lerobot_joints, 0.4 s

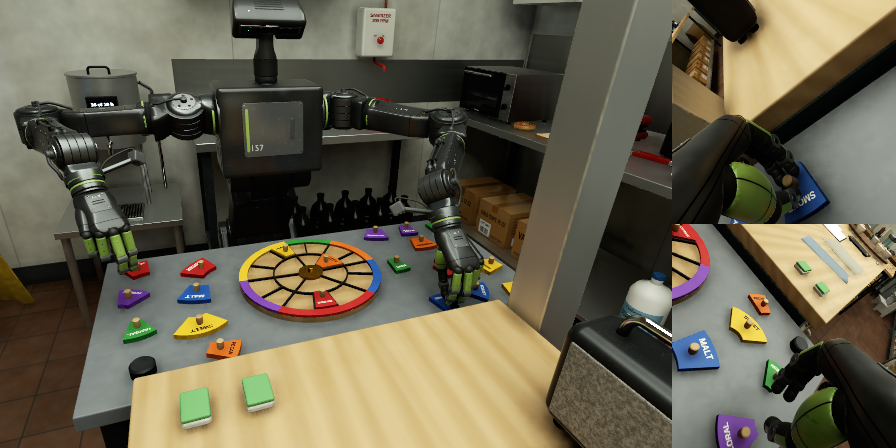R joints 57 89 -56 115 86 -52 7, 441 -371 99, 4 3 -100, 94 35 5, 22, tips 15 28 124, 24 65 125, 6 65 125, -10 40 66, -21 39 60. L joints 89 41 -102 82 59 -50 55, 638 230 26, 5 0 -100, -100 0 -5, 6, tips 15 -35 124, 24 -57 125, 6 -55 126, -10 -41 66, -22 -39 59. Torso joints 388. Base. Camera 1225 -246 522, -84 32 -43, 34 94 3
{"right_j1.pos": 57.0, "right_j2.pos": 88.7, "right_j3.pos": -55.9, "right_j4.pos": 114.7, "right_j5.pos": 86.4, "right_j6.pos": -51.6, "right_j7.pos": 6.6, "right_grip.pos": 23, "right_thumb_x.pos": 15.1, "right_thumb_y.pos": 27.9, "right_thumb_z.pos": 124.0, "right_index_x.pos": 23.6, "right_index_y.pos": 65.3, "right_index_z.pos": 125.0, "right_middle_x.pos": 5.9, "right_middle_y.pos": 65.2, "right_middle_z.pos": 125.0, "right_ring_x.pos": -9.9, "right_ring_y.pos": 40.3, "right_ring_z.pos": 66.1, "right_little_x.pos": -21.4, "right_little_y.pos": 38.9, "right_little_z.pos": 59.6, "left_j1.pos": 89.1, "left_j2.pos": 41.5, "left_j3.pos": -101.6, "left_j4.pos": 81.6, "left_j5.pos": 58.7, "left_j6.pos": -50.4, "left_j7.pos": 55.2, "left_grip.pos": 7, "left_thumb_x.pos": 15.0, "left_thumb_y.pos": -34.6, "left_thumb_z.pos": 124.3, "left_index_x.pos": 23.7, "left_index_y.pos": -57.3, "left_index_z.pos": 125.2, "left_middle_x.pos": 6.0, "left_middle_y.pos": -55.0, "left_middle_z.pos": 125.6, "left_ring_x.pos": -10.0, "left_ring_y.pos": -40.5, "left_ring_z.pos": 66.3, "left_little_x.pos": -21.6, "left_little_y.pos": -39.0, "left_little_z.pos": 59.2, "t1.pos": 388.0, "forward.pos": 0.0, "left.pos": 0.0, "turn_left.pos": 0.0}

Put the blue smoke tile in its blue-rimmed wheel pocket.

{"right_j1.pos": 57.0, "right_j2.pos": 88.7, "right_j3.pos": -55.9, "right_j4.pos": 114.7, "right_j5.pos": 86.4, "right_j6.pos": -51.6, "right_j7.pos": 6.6, "right_grip.pos": 23, "right_thumb_x.pos": 15.2, "right_thumb_y.pos": 27.8, "right_thumb_z.pos": 124.0, "right_index_x.pos": 23.6, "right_index_y.pos": 65.3, "right_index_z.pos": 125.0, "right_middle_x.pos": 5.9, "right_middle_y.pos": 65.5, "right_middle_z.pos": 124.7, "right_ring_x.pos": -9.9, "right_ring_y.pos": 40.3, "right_ring_z.pos": 66.1, "right_little_x.pos": -21.0, "right_little_y.pos": 38.9, "right_little_z.pos": 58.9, "left_j1.pos": 89.5, "left_j2.pos": 41.6, "left_j3.pos": -101.4, "left_j4.pos": 81.8, "left_j5.pos": 59.1, "left_j6.pos": -50.7, "left_j7.pos": 54.8, "left_grip.pos": 0, "left_thumb_x.pos": 15.9, "left_thumb_y.pos": -41.3, "left_thumb_z.pos": 122.7, "left_index_x.pos": 22.8, "left_index_y.pos": -56.2, "left_index_z.pos": 124.8, "left_middle_x.pos": 5.9, "left_middle_y.pos": -52.0, "left_middle_z.pos": 124.0, "left_ring_x.pos": -10.0, "left_ring_y.pos": -40.5, "left_ring_z.pos": 63.8, "left_little_x.pos": -20.6, "left_little_y.pos": -39.0, "left_little_z.pos": 57.2, "t1.pos": 388.0, "forward.pos": 0.0, "left.pos": -0.1, "turn_left.pos": 0.0}
